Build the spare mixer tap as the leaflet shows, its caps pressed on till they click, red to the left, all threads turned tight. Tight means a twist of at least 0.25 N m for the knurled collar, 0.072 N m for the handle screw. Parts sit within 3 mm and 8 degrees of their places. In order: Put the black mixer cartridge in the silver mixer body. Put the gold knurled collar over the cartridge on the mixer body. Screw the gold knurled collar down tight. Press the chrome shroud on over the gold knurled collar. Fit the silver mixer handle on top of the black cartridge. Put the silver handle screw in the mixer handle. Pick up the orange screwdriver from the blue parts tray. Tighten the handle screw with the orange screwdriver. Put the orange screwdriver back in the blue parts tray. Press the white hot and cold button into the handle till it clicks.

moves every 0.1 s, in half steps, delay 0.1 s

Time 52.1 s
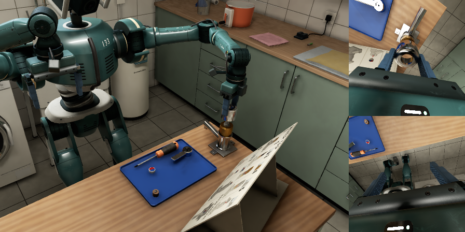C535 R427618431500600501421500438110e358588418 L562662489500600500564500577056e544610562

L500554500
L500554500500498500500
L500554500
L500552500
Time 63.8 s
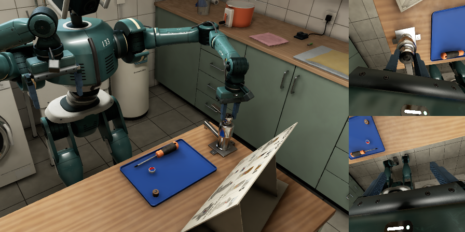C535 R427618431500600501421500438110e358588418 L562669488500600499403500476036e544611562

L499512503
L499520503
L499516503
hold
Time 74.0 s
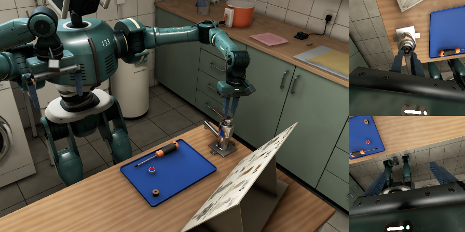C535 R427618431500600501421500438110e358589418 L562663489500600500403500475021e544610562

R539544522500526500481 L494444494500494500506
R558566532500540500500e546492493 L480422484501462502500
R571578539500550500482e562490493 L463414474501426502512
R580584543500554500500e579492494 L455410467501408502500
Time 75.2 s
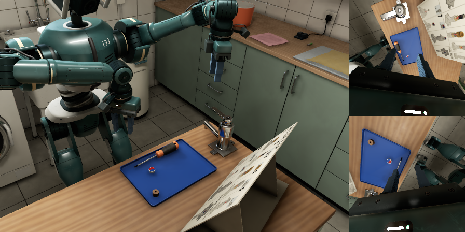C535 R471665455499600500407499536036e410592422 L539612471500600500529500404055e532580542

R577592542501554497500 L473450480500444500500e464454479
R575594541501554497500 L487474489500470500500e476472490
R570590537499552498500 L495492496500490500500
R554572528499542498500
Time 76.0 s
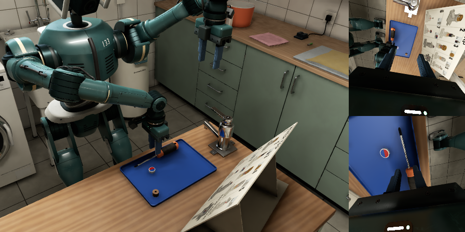C535 R493694468500600500441500581030e433607435 L534603468500600500560500420056e527573539

R500500500
R500500500500502500500
hold
hold
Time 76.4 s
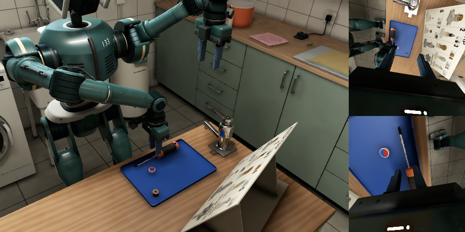C535 R493694468500600500442500581030e433607435 L534603468500600500560500420056e527573539

R495510498500498500493
R487522498500496500488
R486534499500496500500
R490538499500496500500
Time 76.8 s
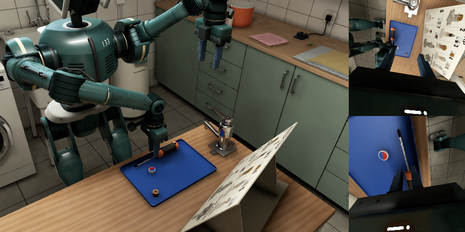C535 R491698468500600500440500580018e433609434 L534603468500600500560500420056e527573539

R495536498
R500530500
R500524500
R500520500
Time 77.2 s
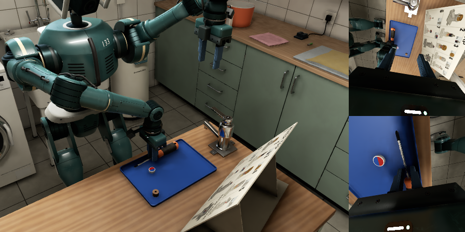C535 R490705468500600500439500579018e434613434 L534603468500600500560500420056e527573539

R500512500
hold
hold
R500504500
R500500500500500500482
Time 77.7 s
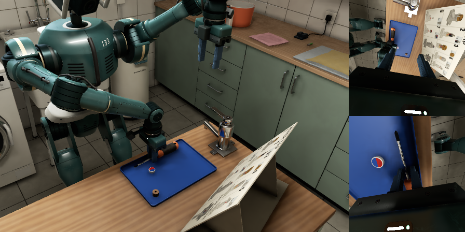C535 R490705468500600500439500579018e434614434 L534603468500600500560500420056e527573539

R500498500
hold
hold
hold
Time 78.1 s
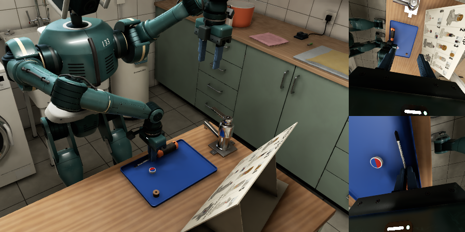C535 R490705468500600500439500579005e434614434 L534603468500600500560500420056e527574539

hold
R502474499
R504448500503500496500
R522432502514500483500
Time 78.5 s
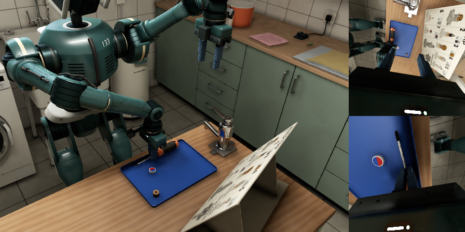C535 R491700467501600500439500579005e433610433 L534603468500600500560500420056e527573539

R543426504524500469500
R558424503531500456500
R568424504537500450500
R571424505540500449500
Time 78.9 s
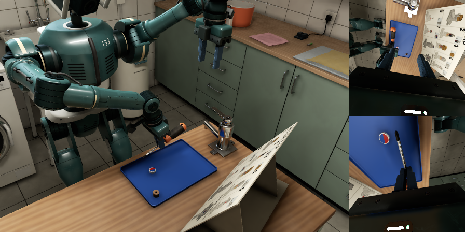C535 R502684469529593521439500579005e422610424 L534603468500600500560500420056e527573539

R571422505539500447500
R570420503539500447500
R567420502539500447500
R566418501539500447500
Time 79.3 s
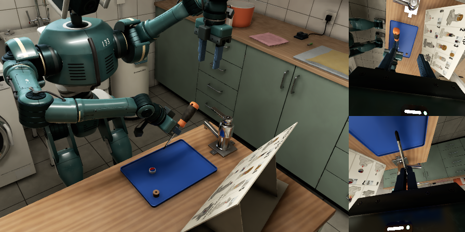C535 R517667470560566545439500579005e414621418 L534603468500600500560500420056e527573539

R566416501540500449500
R564416500540500449500
R559420500539500450500
R548432497532502458500
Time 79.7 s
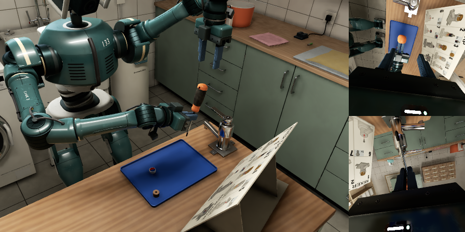C535 R531649469577524559439500580005e415643423 L534603468500600500560500420056e527573539

R535450497523502467500
R518472499513500482500
hold
hold
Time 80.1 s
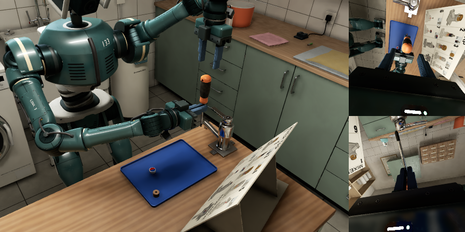C535 R536642469580505560440500580005e418652429 L534603468500600500560500420056e527573539

hold
hold
L499524498
L497548495
L498562496
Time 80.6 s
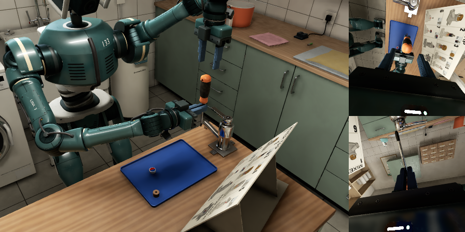C535 R535642469580506560440500580005e418652429 L534606467500600500560500420056e528575539

L499566498
L499566498
L501560497
L500546500
